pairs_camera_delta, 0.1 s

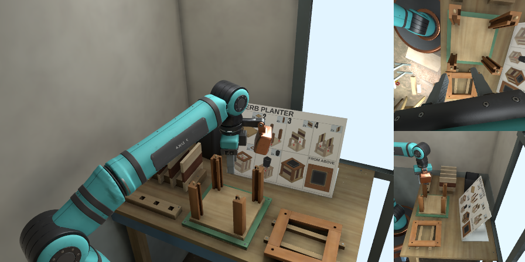R 107 98 1069, 9 84 54, 19 -55 82, 48. Camera 958, -8 -84 -54

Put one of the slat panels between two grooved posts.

position x=-26 y=-29 z=+45 rotation rx=-0.9 ry=-9.7 rz=-6.2 grip=-14
